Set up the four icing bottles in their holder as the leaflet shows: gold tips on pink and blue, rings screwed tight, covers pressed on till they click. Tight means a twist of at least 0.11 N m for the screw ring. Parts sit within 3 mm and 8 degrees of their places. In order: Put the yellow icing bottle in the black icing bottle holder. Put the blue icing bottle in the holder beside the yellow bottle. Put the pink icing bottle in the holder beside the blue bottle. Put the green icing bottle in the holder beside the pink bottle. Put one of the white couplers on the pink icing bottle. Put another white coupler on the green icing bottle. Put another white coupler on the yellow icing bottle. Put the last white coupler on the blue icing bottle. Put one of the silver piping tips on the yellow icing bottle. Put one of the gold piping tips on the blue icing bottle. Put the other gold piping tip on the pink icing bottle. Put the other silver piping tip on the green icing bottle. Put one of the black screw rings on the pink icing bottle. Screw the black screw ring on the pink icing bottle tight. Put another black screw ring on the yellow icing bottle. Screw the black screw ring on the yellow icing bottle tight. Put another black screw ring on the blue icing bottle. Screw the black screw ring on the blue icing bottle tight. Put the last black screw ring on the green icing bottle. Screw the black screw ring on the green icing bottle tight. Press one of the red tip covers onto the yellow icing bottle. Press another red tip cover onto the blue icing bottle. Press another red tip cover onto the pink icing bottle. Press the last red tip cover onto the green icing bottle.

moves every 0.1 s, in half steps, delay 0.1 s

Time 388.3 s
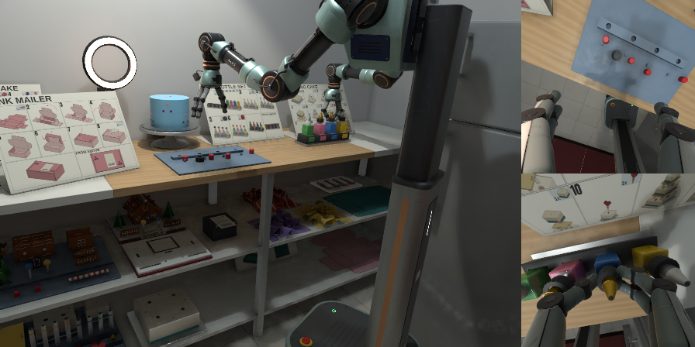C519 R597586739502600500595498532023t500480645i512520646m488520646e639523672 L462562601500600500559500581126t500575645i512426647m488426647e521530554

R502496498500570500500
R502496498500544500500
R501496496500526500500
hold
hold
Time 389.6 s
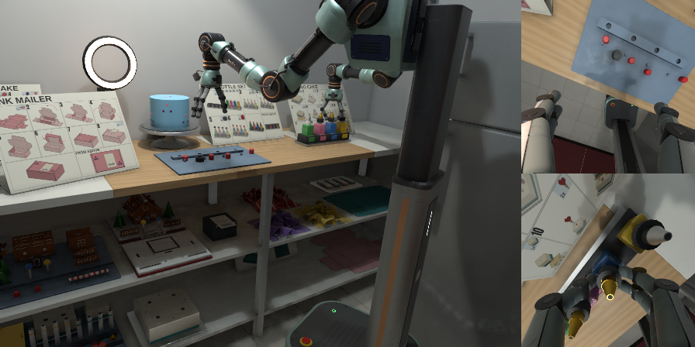C519 R597586739501600498597498474031t500476645i512523646m488523647e639523673 L462562601500600500559500581126t500575645i512426647m488426647e521530554

R499470496t500494500
R498452492500498500500t500498500
R497438484500494500500
R493440475500474500500
R487454466500454502500
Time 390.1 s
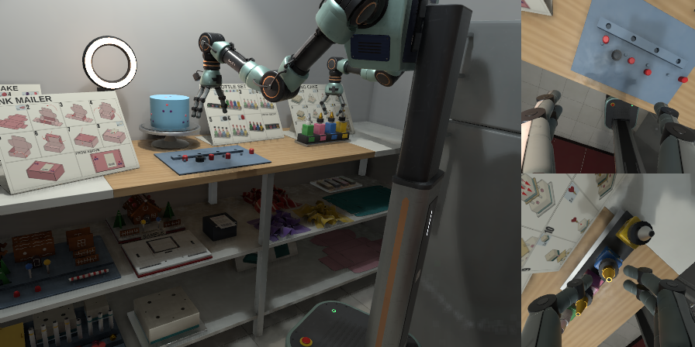C519 R597577739502600499597498476043t500469645i512529646m488529647e642521674 L462562601500600500559500581126t500575645i512426647m488426647e521530554

R474464460500436502500
R461470457500424502500
R456476464500428502500
R462482473500442502500
R473486479500458502500
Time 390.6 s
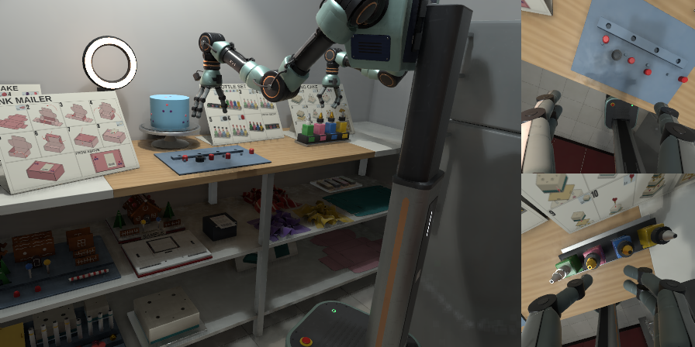C519 R589568729501600500595499532043t500470645i512530646m488529647e644522672 L462562601500600500559500581126t500575645i512426647m488426647e521530554

R485490485500474500500
R494494489500486500500
R497496493500492500500
hold
hold
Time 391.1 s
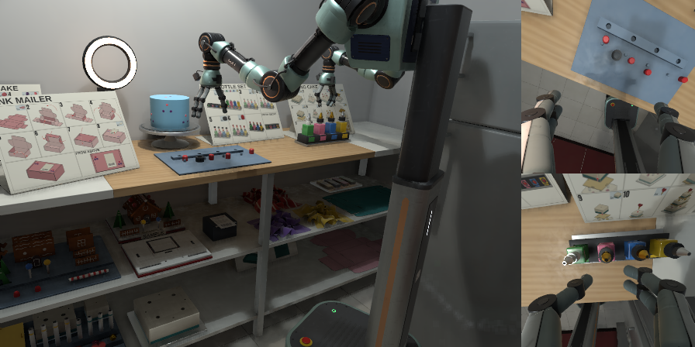C519 R585566726500600500584500554043t500470645i512530646m488529647e641524672 L462562601500600500559500581126t500575645i512426647m488426647e521530554

hold
hold
hold
B500500505
B501501515
B502502527
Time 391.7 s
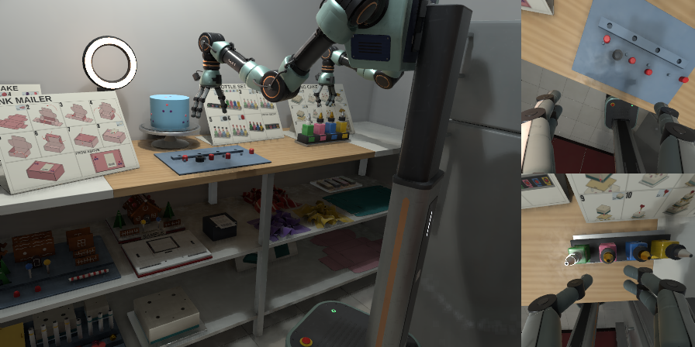C519 R583566726500600500584500555043t500470645i512530646m488529647e640524672 L462562599500600500558500581126t500575645i512426647m488426647e521530554

R497496494500500500500 B503502537
B504503547
B504504555
B504504563
B504504569
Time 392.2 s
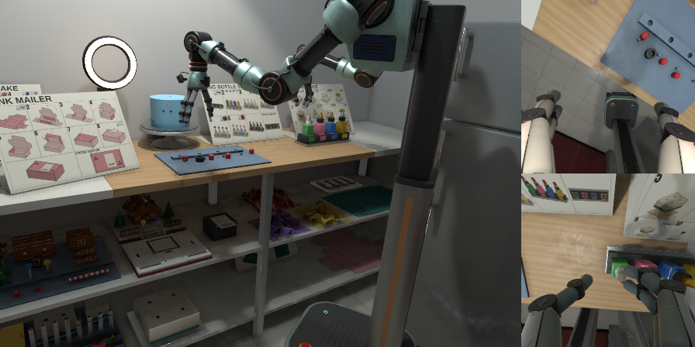C519 R551566719500600500573500568043t500470645i512530646m488529647e620524675 L453562573500600500544500590126t500575645i512426647m488426647e520530540

B505504574
B505505576
B506505578
B506505579
B505504578
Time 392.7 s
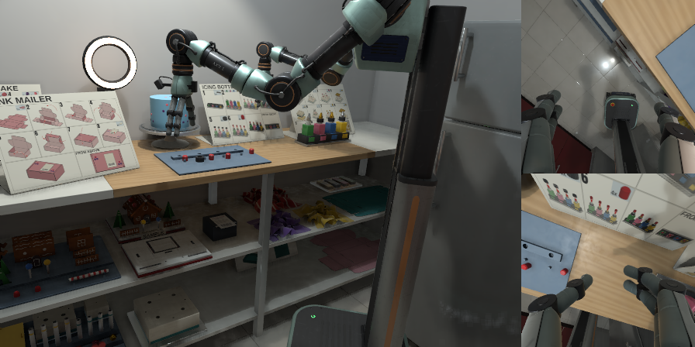C519 R499566692500600500549500587043t500470645i512530646m488529647e574524670 L451562523500600500514500599126t500575645i512426647m488426647e525530510

B505505575
B505505572
B504504565
B504503559
B503503549
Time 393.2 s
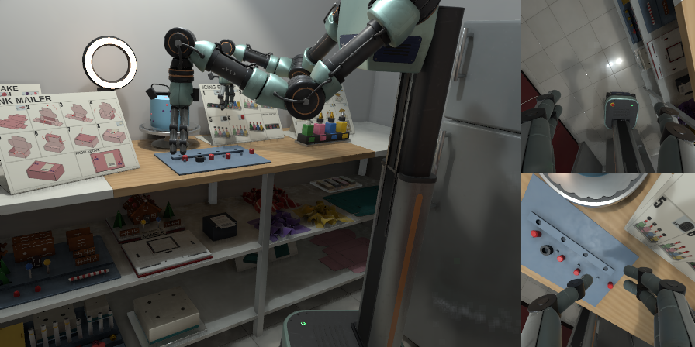C519 R467566661500600500527500596043t500470645i512530646m488529647e548524660 L459562486500600500490500600126t500575645i512426647m488426647e533530493

B503502538
B502502529
B501501518
B500500508
hold
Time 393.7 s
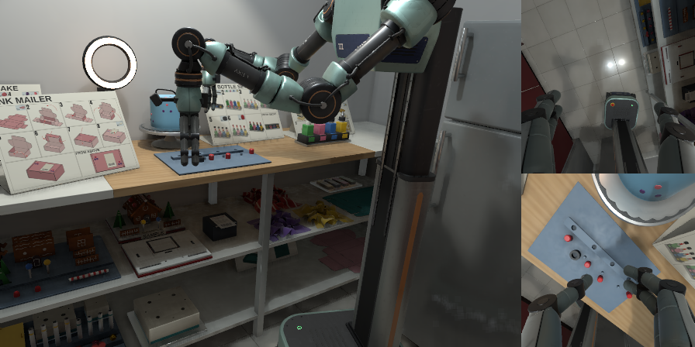C519 R454566644500600500516500599043t500470645i512530646m488529647e532524650 L466562469500600500479500598126t500575645i512426647m488426647e540530483

hold
hold
hold
hold
hold
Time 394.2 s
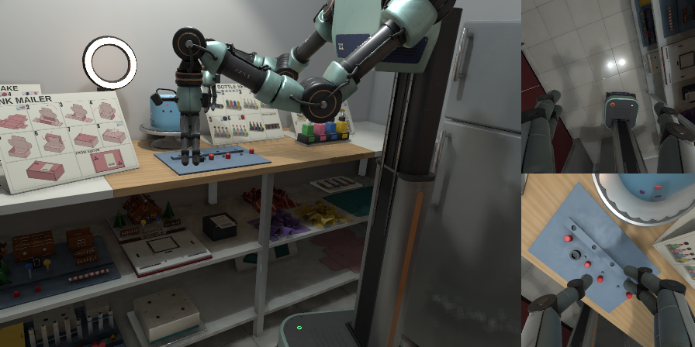C519 R454566645500600500516500599043t500470645i512530646m488529647e532524650 L466562470500600500479500598126t500575645i512426647m488426647e540530483

hold
hold
R502506491500496500500
R501516484500488500500
R499524476500468500500
R499528472500446500500
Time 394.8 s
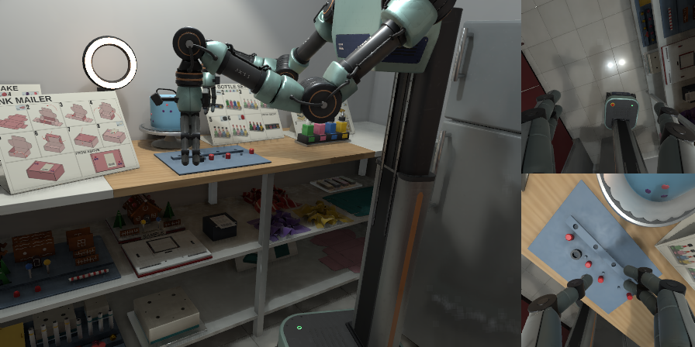C519 R453568643500600500512500599043t500470645i512530646m488529647e532525649 L466562470500600500479500598126t500575645i512426647m488426647e540530483

R501528471500428500500
R501526471500416500500
R499524476500414502500
R499524476500414502500
R501528475500412500500
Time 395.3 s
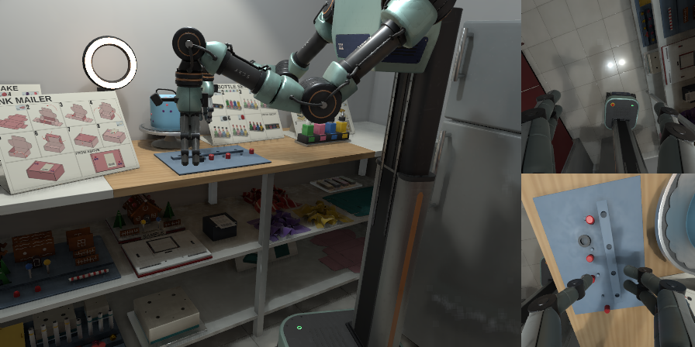C519 R452576636500600500448500586043t500470645i512530646m488529647e531530642 L466562470500600500479500598126t500575645i512426647m488426647e540530483

R499526476500412500500
R499526476498410500500
R499526476500410500500
R499524476500412502500
R499524474498412502500
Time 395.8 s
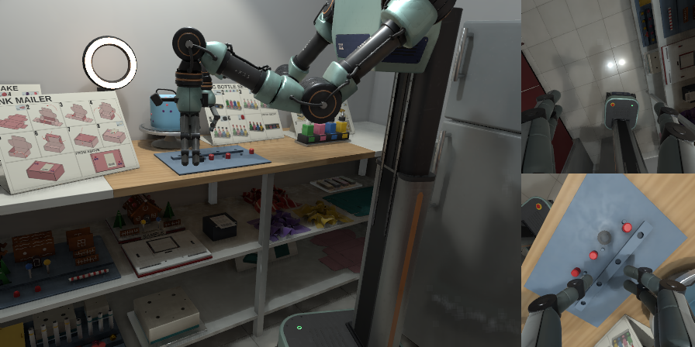C519 R452584629500600499401500512043t500470645i512530646m488529647e531534634 L466562470500600500479500598126t500575645i512426647m488426647e540530483

R499526476500412502500
R499526476500410502500
R499524476500412500500
R499522474500414500500
R499524474500412502500
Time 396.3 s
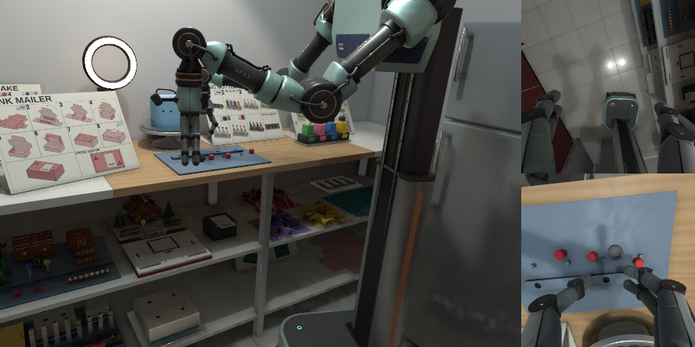C519 R451591623500600499419500442043t500470645i512530646m488529647e531536629 L466562470500600500479500598126t500575645i512426647m488426647e540530483

R501526475500412502500
R502528479500414502500
R501526485498422502500
R500522492498436500500
R501516496500452500500
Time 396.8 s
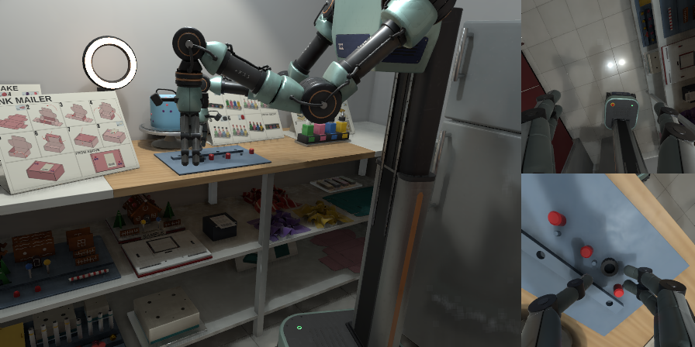C519 R450599617500600498485498401043t500470645i512530646m488529647e530538623 L466562469500600500479500598126t500575645i512426647m488426647e540530483

R502510498500468502500
R502504498500480502500
R504502499500488500500
R504498499500494500500
R502498500
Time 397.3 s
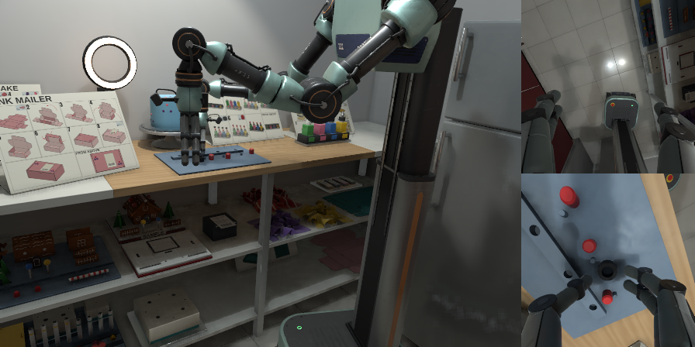C519 R450602617500600498514498401043t500470645i512530646m488529647e530538622 L466562470500600500479500598126t500575645i512426647m488426647e540530483

hold
hold
hold
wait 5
R502500500
hold
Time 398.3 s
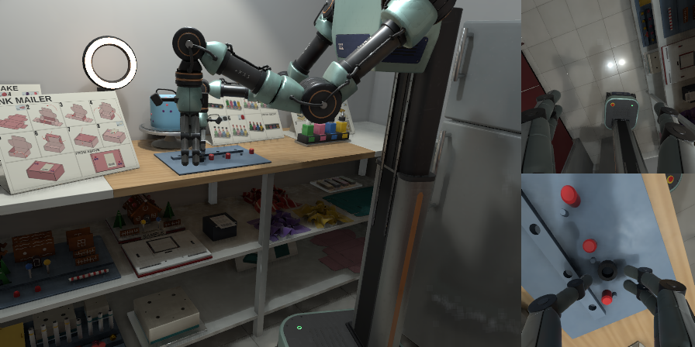C519 R450602617500600498515498401043t500470645i512530646m488529647e530538622 L466562469500600500479500598126t500575645i512426647m488426647e540530483

hold
hold
R502510500
R502522502
R502530502
R502530500
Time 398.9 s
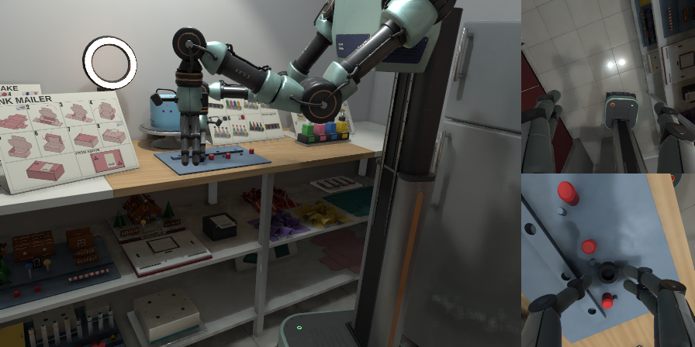C519 R450605617500600498515498401043t500470645i512530646m488529647e529538621 L466562469500600500479500598126t500575645i512426647m488426647e540530483

R502522500
R502510500
hold
hold
hold
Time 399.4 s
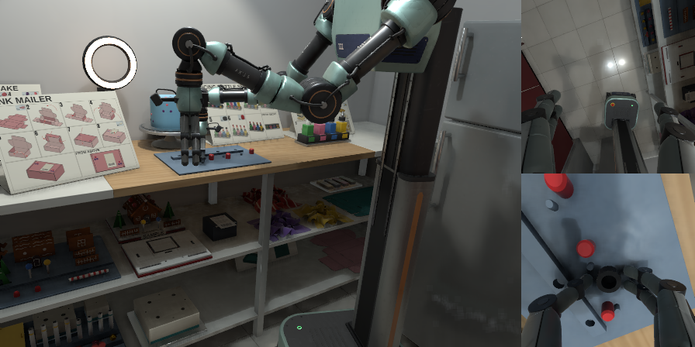C519 R450610617500600498515498401043t500470645i512530646m488529647e529538620 L466562469500600500479500598126t500575645i512426647m488426647e540530483

R504498499500498500500t500505500i500495500m500494500
hold
Rt500505500i500495500
R502496500t500505500i500495500m500494500
Rt500505500i500495500m500494500
Rt500505500i500495500m500494500
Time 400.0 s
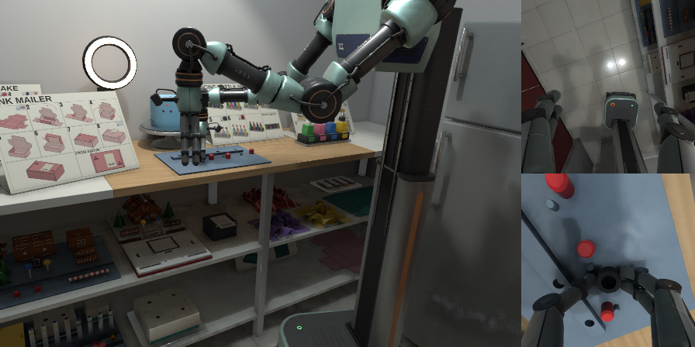C519 R450610617500600498516498401031t500475645i512524646m488523647e529538620 L466562470500600500479500598126t500575645i512426647m488426647e540530483

Rt500499500i500495500m500499499
Rt500501500i500499500m500498499
R502486500t500510497i500495498m500492497
R504470501t500519493i500490496m500486496
R510446510500498500500t500523490i500485494m500482494
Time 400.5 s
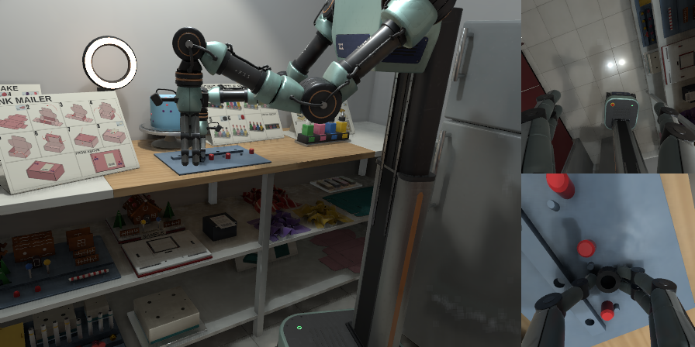C519 R450609617500600498515498401027t500477646i512520647m488521647e529538620 L466562469500600500479500598126t500575645i512426647m488426647e540530483

R514426520500490500500
R520414529500466502500i500485495m500482494
R523414536500442502500t500520492
R524414538502428500500m500481493
R524414538502424500500
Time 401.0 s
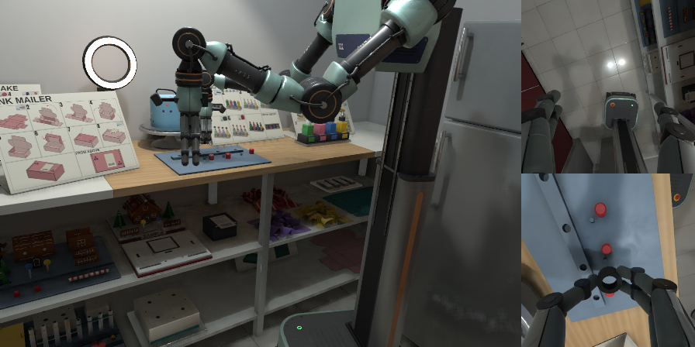C519 R453591623499600499539499408023t500479645i512520646m488520647e534537631 L466562470500600500479500598126t500575645i512426647m488426647e540530483

R524414538502422500500
R523418534500426500500
R520428529500436500500
R519442525502448498500
R513460516502464498500
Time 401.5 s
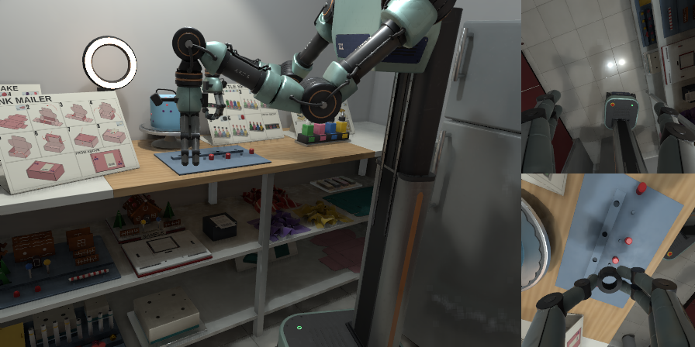C519 R459568634499600500590501457023t500479645i512520646m488520647e536528649 L466562470500600500479500598126t500575645i512426647m488426647e540530483

R508474509500478500500
R505484505500488500500
R505492503
R504494499500498500500
hold
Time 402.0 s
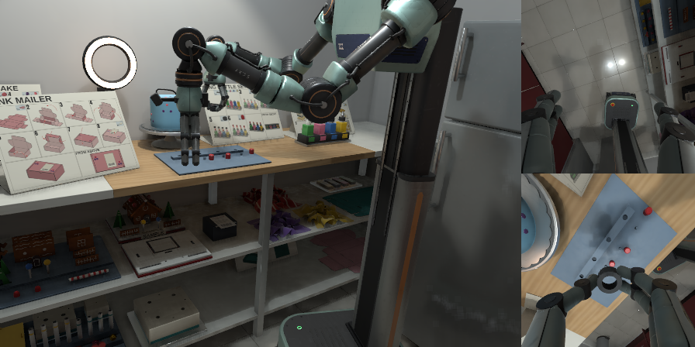C519 R460563636500600500596500471023t500479645i512520646m488520647e536526652 L466562470500600500479500598126t500575645i512426647m488426647e540530483

hold
hold
B499500497
B497498489
R504498499 B494497476
B491495463
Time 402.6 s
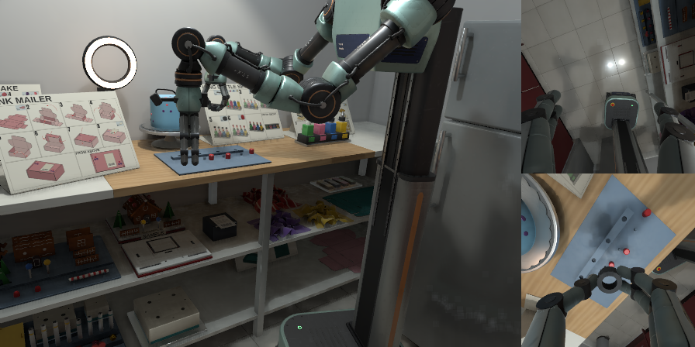C519 R463563639500600500595500470023t500479645i512520646m488520647e541525655 L465562473500600500481500598126t500575645i512426647m488426647e539530486

B489494452
B486492442
B484492435
B483491428
B482491426
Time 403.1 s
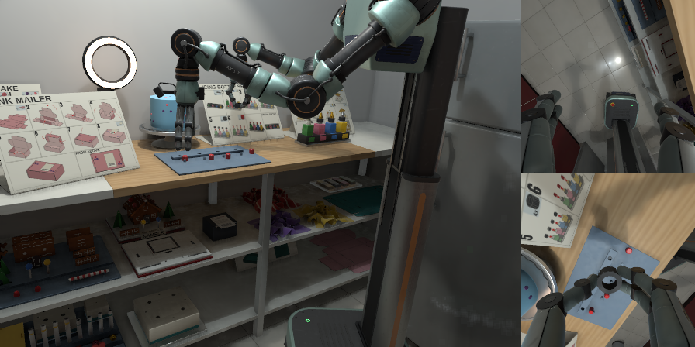C519 R487563667500600500588500453023t500479645i512520646m488520647e565525667 L459562503500600500499500600126t500575645i512426647m488426647e535530501

B481490424
B481490423
B483491428
B484492431
B486493441
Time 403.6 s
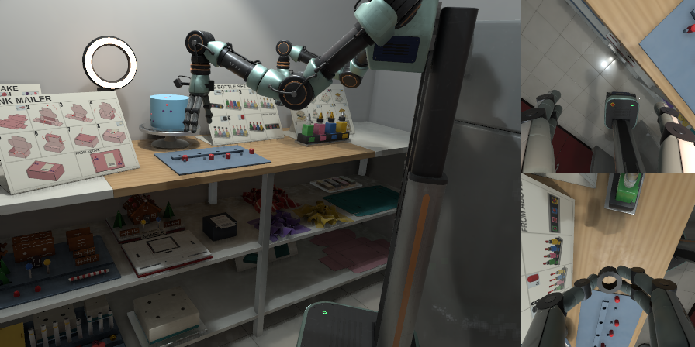C519 R539563703500600500570500428023t500479645i512520646m488520647e616525679 L463562555500600500530500596126t500575645i512426647m488426647e534530532

B488494450
B490495461
B493496472
B497498485
hold
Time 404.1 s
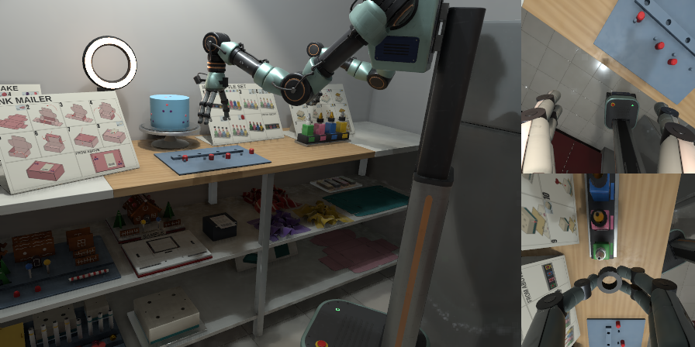C519 R567563713500600500559500419023t500479645i512520646m488520647e636526679 L469562578500600500543500590126t500575645i512426647m488426647e536530543

hold
hold
hold
hold
hold
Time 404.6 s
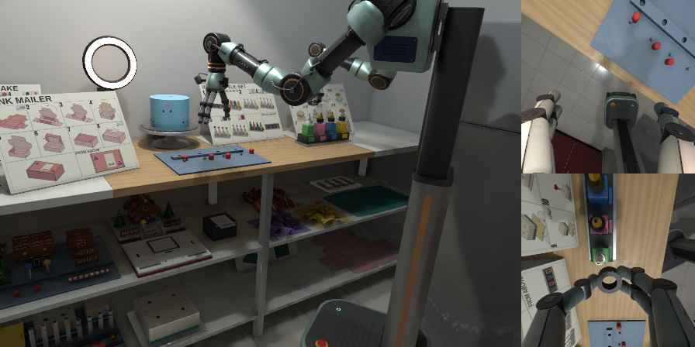C519 R568563714500600500558500418023t500479645i512520646m488520647e637526679 L469562579500600500544500590126t500575645i512426647m488426647e536530544

hold
hold
hold
hold
R500500502500508500500
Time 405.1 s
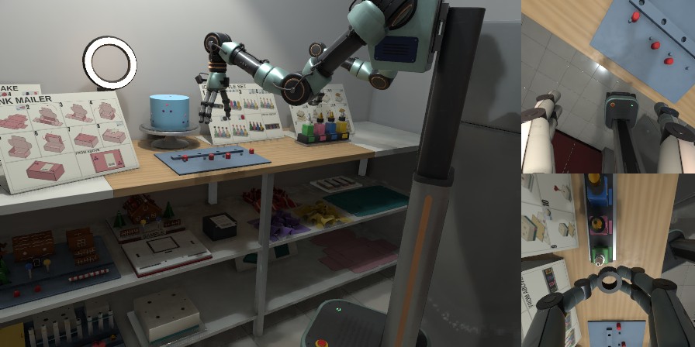C519 R568563714500600500558500418023t500479645i512520646m488520647e637526679 L469562580500600500544500590126t500575645i512426647m488426647e536530544

R499502506500520500500
R498504509500540502500
R496506511500560502500
R496508513498578502500
R494506513498586502500
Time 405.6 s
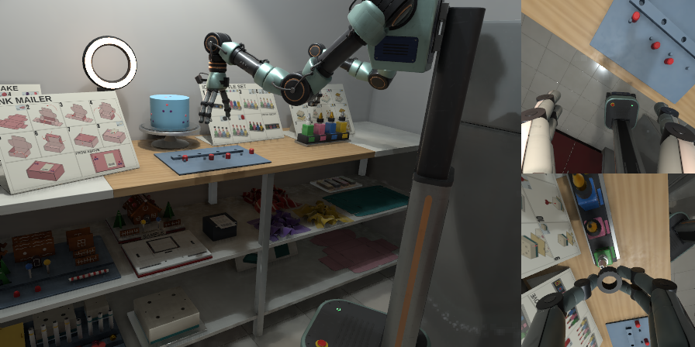C519 R567565717499600500525500403023t500479645i512520646m488520647e635526679 L470562580500600500544500590126t500575645i512426647m488426647e536530544

R494506513498590500500
R495506515498592500500
R495506515498592502500
R496506513498588502500
R499508506498574500500
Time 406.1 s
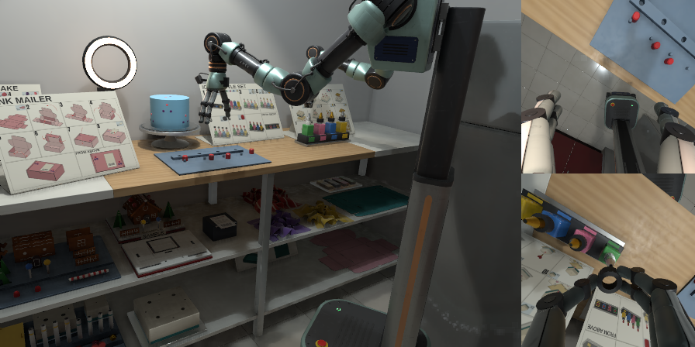C519 R565567721498600499452498412023t500479645i512520646m488520647e633525680 L470562580500600500544500590126t500575645i512426647m488426647e536530544

R500508502498560500500
R500506498500540500500
R502502498500526500500
R502500498500516500500
R502498498500508500500
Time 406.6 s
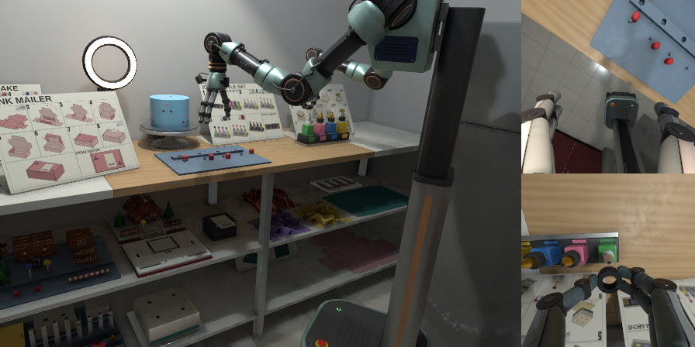C519 R565569723497600499415497447023t500479645i512520646m488520647e632526679 L470562580500600500544500590126t500575645i512426647m488426647e536530544

hold
hold
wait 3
Rt500519493i500484494
hold
hold
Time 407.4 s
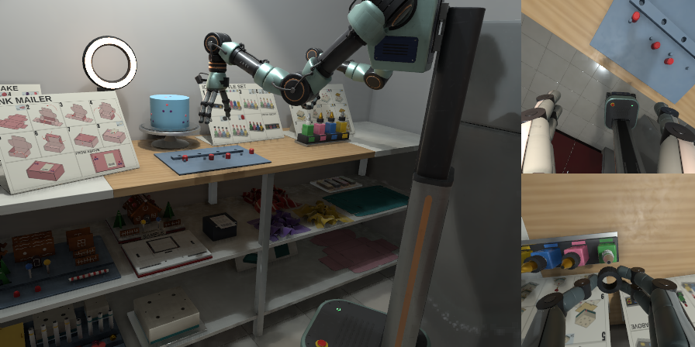C519 R565570723497600499414497448023t500479645i512520646m488520647e632526679 L470562580500600500544500590126t500575645i512426647m488426647e536530544

R504504491
R509510482
R510518480500500502500
R511524482
R508530486
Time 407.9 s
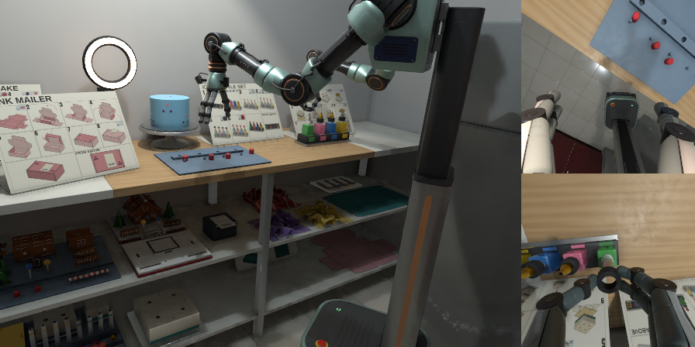C519 R566572720497600499415496448024t500479645i512519646m488520647e634527678 L470562580500600500544500590126t500575645i512426647m488426647e536530544

R502532491
R499528496
R502522498
R502512498
R502506498
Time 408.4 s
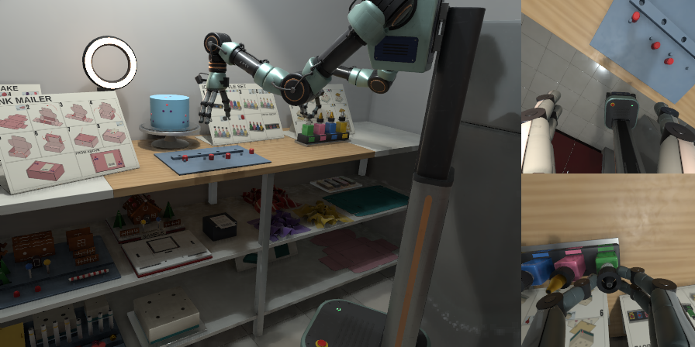C519 R567581719496600499414496448024t500479645i512519646m488520647e635530675 L469562580500600500544500590126t500575645i512426647m488426647e536530544

hold
hold
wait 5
R501498496
R501500496502500500500
R501502496
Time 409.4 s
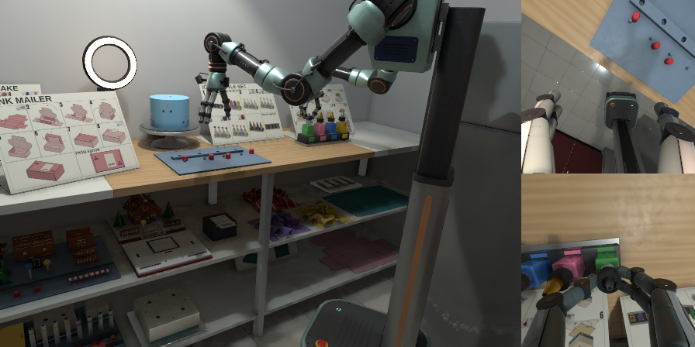C519 R567582719496600499414496448024t500479645i512519646m488520647e635530675 L470562580500600500544500590126t500575645i512426647m488426647e536530544

R501504496
R502504498
R502504498
R502502498
R503502495
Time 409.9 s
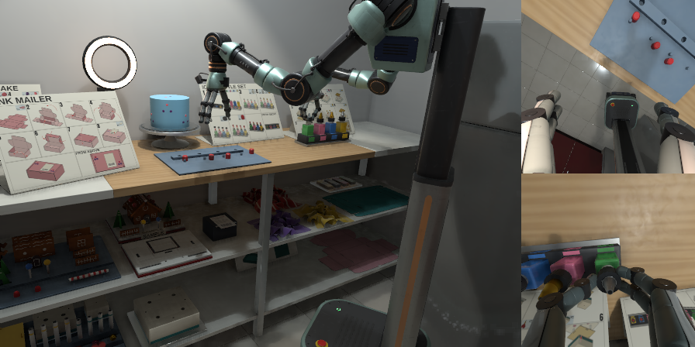C519 R567583719496600499415497448024t500479645i512519646m488520647e635531674 L470562580500600500544500590126t500575645i512426647m488426647e536530544

hold
hold
R501498496500526500500t500523490i500483494m500480492
R501498496500556500500t500526489i500481493m500478491
R501498496500582502500t500526488m500477491
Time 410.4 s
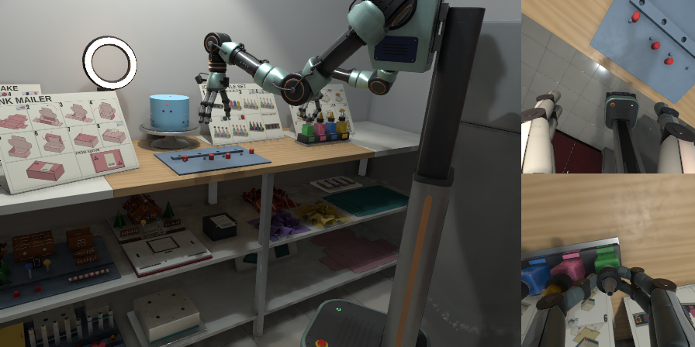C519 R567584719496600500406497466023t500479645i512519646m488520646e635531674 L470562580500600500544500590126t500575645i512426647m488426647e536530544

R501498496500600502500
R501498494500610500500i500481492
R499498494500612500500
R499498496500614502500
R499498496500616502500
